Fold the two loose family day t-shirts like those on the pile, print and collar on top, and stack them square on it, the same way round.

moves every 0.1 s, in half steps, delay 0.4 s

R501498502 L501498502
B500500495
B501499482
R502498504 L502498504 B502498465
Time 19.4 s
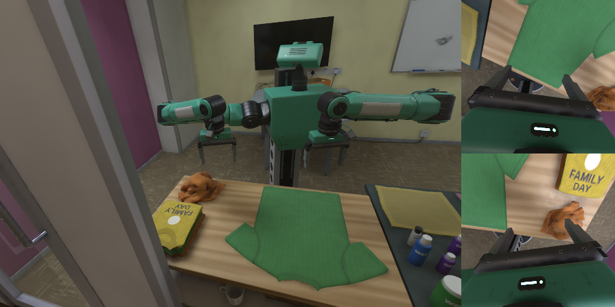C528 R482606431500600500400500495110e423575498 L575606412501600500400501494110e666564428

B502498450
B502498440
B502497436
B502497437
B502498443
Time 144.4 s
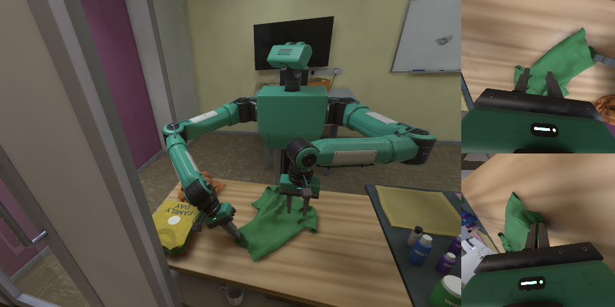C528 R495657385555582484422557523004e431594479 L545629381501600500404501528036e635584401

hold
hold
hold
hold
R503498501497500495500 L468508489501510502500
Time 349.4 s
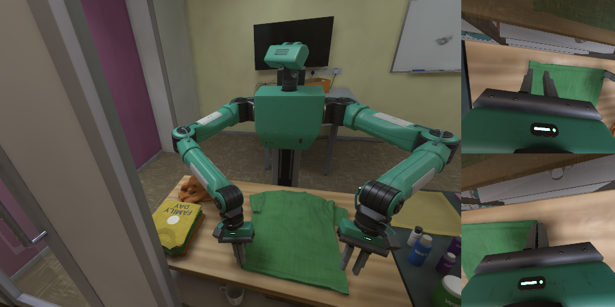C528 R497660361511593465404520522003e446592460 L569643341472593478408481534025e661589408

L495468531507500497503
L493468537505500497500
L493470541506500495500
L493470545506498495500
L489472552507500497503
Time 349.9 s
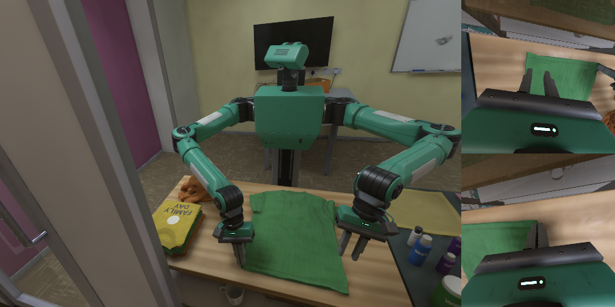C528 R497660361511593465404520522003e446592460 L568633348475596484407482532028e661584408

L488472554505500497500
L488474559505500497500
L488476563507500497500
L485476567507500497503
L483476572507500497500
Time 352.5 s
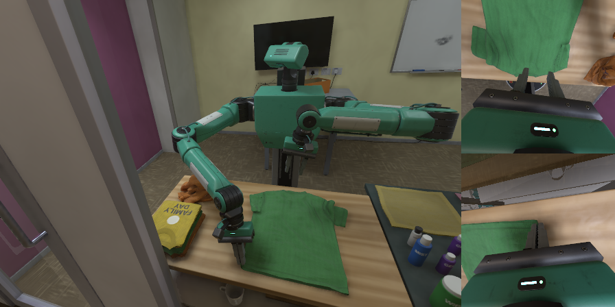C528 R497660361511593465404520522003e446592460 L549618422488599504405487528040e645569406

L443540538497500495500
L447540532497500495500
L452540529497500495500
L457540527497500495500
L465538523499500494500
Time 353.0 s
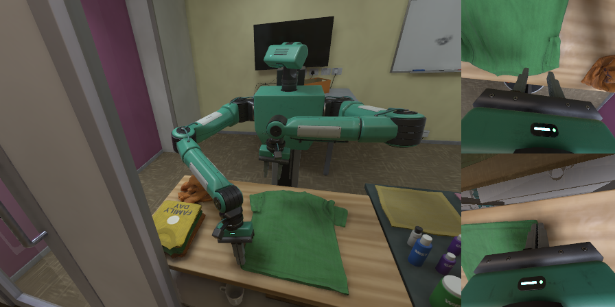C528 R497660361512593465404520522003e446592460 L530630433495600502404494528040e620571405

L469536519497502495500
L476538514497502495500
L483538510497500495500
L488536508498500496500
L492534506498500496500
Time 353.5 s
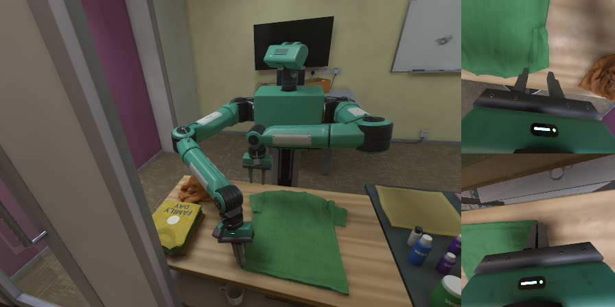C528 R497660361512593465404520522003e446592460 L518642440501600500404501528040e602576407

L495534503
L497534504
L499534503500500500500
L498532501
L501524502499500498500
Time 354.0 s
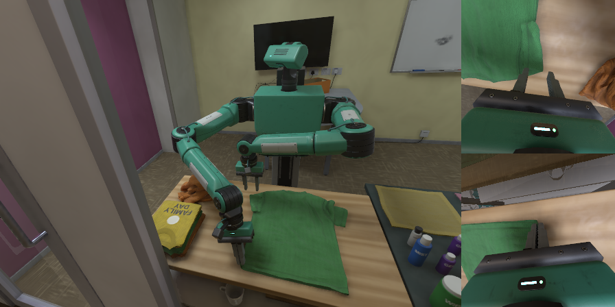C528 R497660361512593465404520522003e446592460 L513653442506600498404506529040e595581409

L501510502
hold
hold
hold
hold
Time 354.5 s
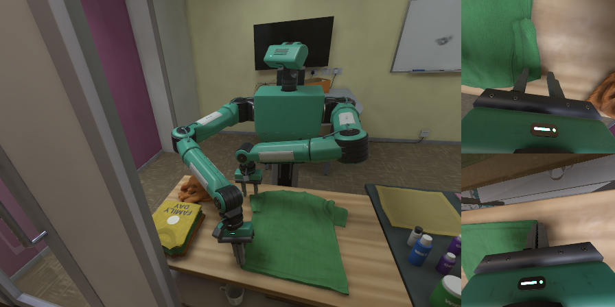C528 R497660361512593465404520522003e446592460 L512661442507600498405508529040e593585409

hold
L504498500
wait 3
L503502501
L503510501
L503512501
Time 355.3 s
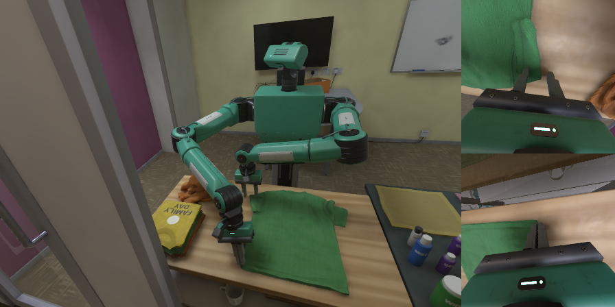C528 R497660361512593465404520522003e446592460 L513660442507600498405508529040e593585409

L503508501
L503504501
L504502503
L504502503
L503502501
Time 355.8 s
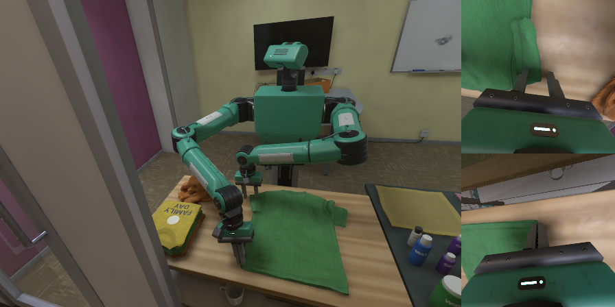C528 R497660361512593465404520522003e446592460 L513663442507600498405507529040e593587409

L503504501
L503504501
hold
hold
L504502500501500502494
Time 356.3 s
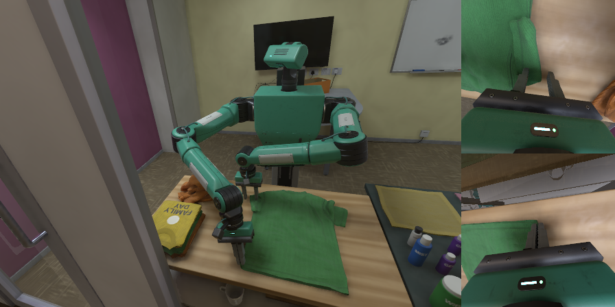C528 R497660361512593465404520522003e446592460 L513664442507600498405508529040e593587409

L506502499
L509502500500500500492
L509504500
L508504498500500500494
L510502498
L511502499501500502492
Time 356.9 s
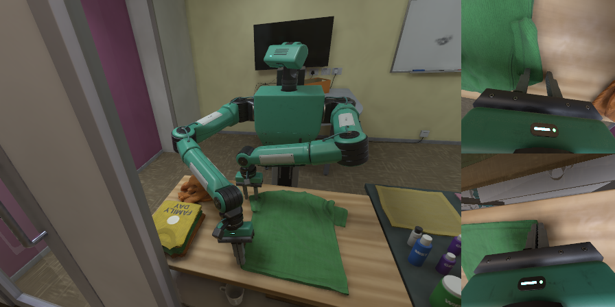C528 R497660361512593465404520522003e446592460 L513663441507600498405508529026e594587409

L511502499
L510504498500500500494
L510502498500500500494
L511502499
L511502499
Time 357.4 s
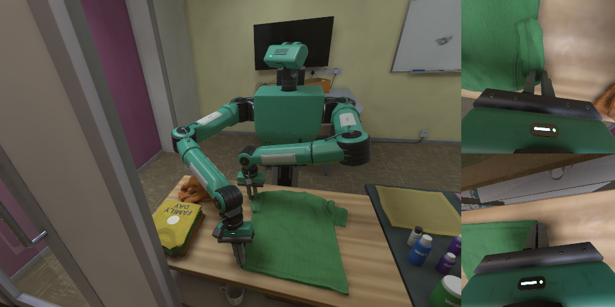C528 R497660361512593465404520522003e446592460 L515663441507600498405507529013e596587408

hold
L506504499
hold
L504502500
hold
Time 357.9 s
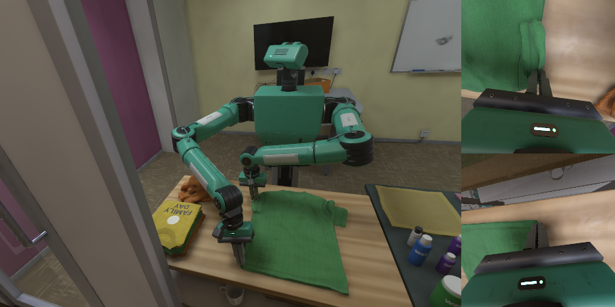C528 R497660361512593465404520522003e446592460 L517663441507600498405507529005e597587408

hold
R504492500501502506500 L506490499
R507488501503502512500 L508478498501498502500
R512486501502502514500 L512474497500498504500
R511486499502504514500 L514474498
R513486498502506514500 L517474499502500504500
R514486498502506514500 L521474497502500504500
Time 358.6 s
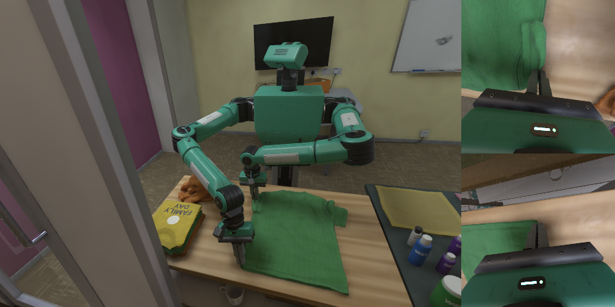C528 R497659361507594466404516523003e447591459 L517661440506600498404507529005e599585407

R522486494502504514500 L526476494501500506500
R526486494503506516500 L532476494502500508500
R532488494504506518500 L540478492502500508500
R538488491503506521500 L544480490503500507500
R538490491503506521500 L546484489504500509500
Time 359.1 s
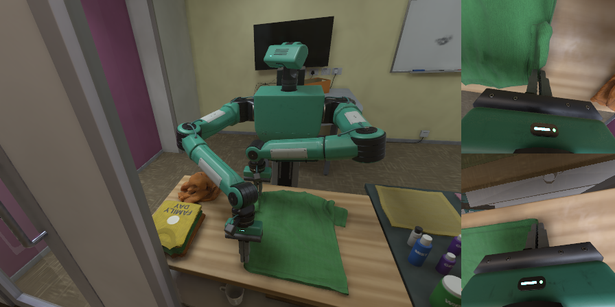C528 R501656360494594468404503527003e455586454 L522655439502600499404502528005e606582406

R534492493504506518500 L544488490502500510500
R531496494503506516500 L538494491502500508500
R526500494503506516500 L532500494503500505500
R522502496502506514500 L531504494503500505500
R522504496502506514500 L530506493501500506500
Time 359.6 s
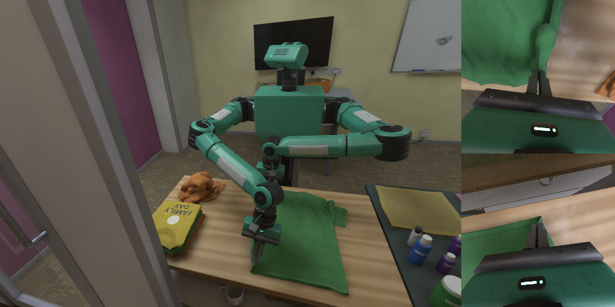C528 R510653357475593472407485533003e470582446 L534650436494600502404493528005e624581403

R521504497502506514500 L530508493501500506500
R522504496502504514500 L529510495503500505500
R520506495503504516500 L527510496503500505500
R518508496503506516500 L524512495501500506500
R519508498502506514500 L524516495502500508500
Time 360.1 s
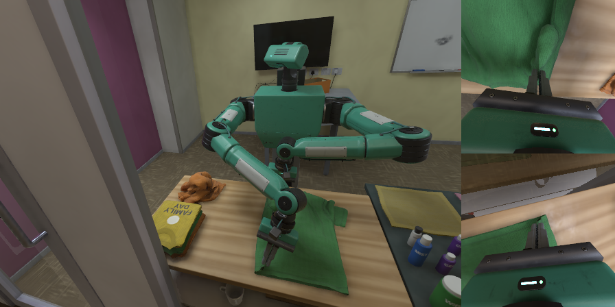C528 R517654355461589477412471538003e485583441 L542652434487599503405487528005e637584403

R519510498501506517500 L522518496502500508500e543516506
R518514496501506517500 L522522494502500508500
R517514499503506516500 L518524496503500507500
R509506500501504511500 L510516498
L503504501499500503500
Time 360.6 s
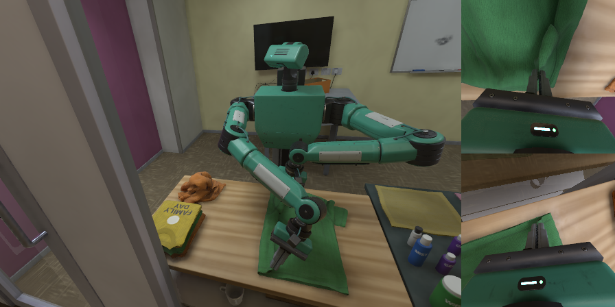C528 R522657354447583482420457541003e501587438 L549656432481598505406480528005e649588405

R495498503
hold
hold
hold
L496498502
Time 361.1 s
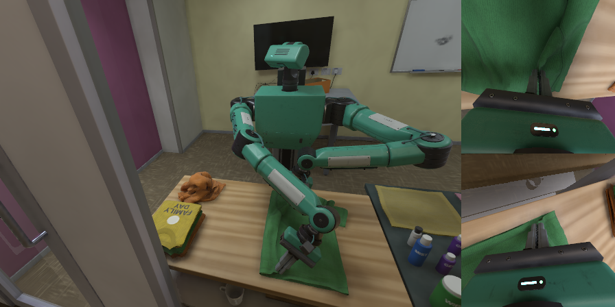C528 R524659353440578484424451543003e510591438 L552659431477597506407476528005e654591406

hold
hold
hold
hold
hold
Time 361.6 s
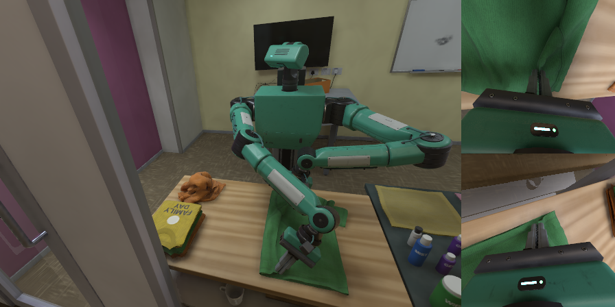C528 R525660353440578484424451543003e510591438 L552659431477597506407476528005e654591406

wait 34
R502498504 L505498502
R504498503 L513498500501500502500
R505498502500502500500 L517500499502500504500
R505496502501502502500 L517500499
R505498502 L515498499501500502500
R503498501 L513498498501500502500
L508498498
hold
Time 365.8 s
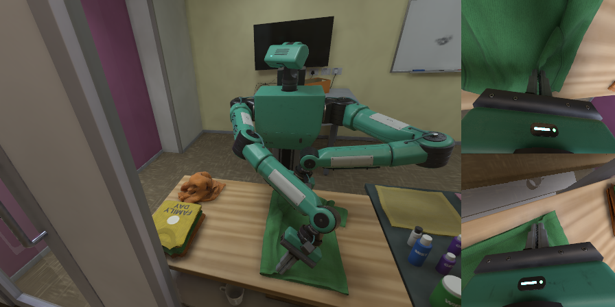C528 R526660353440578485425450543003e512592438 L555659430475597507407474527005e659592408

L499498503
hold
hold
hold
hold
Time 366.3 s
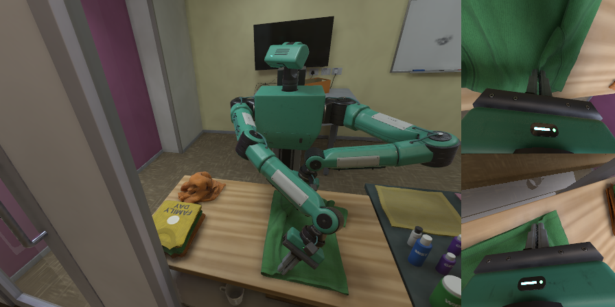C528 R527659352439578485425450543003e514593438 L557659430474596508408473527005e662592408

hold
R500498504500500500506 L499498503500500500504
R500498504500500500512 L499498503500500500510
hold
R499500503500500500508 L498500501501500502507
hold
R502502504 L503496501
R510488502497498493500 L508480498499500498500
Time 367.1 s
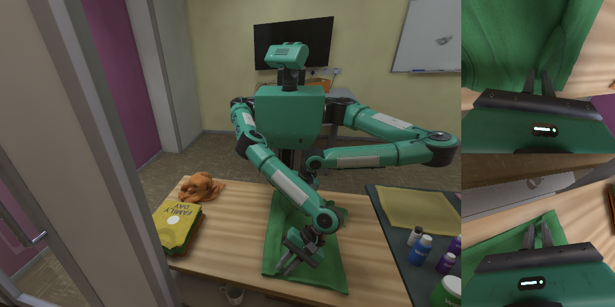C528 R527659352439578485425449543021e514593438 L557659430474596508408473527022e662592409

R522472499492494488500 L516462497498500496500
R529458495491492485500 L524452495497500495500
R539456495490492483505 L533450495497500495505
R543466493491492482500 L540462490497500495500e534468515
R547482491491492482503 L543476488498500492503
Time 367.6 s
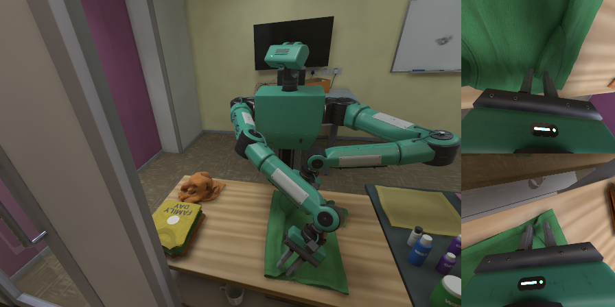C528 R529656352442580482423454543022e511590438 L559655429474596508408473527022e664590409

R547488491491492482500 L549484486498500490500
R549490490491490480503 L554488483498500490503
R552490489491490480500 L561488480498500490500
R557492489491490482504 L567488477498500490504
R563494488491490482500 L573490477498500490500
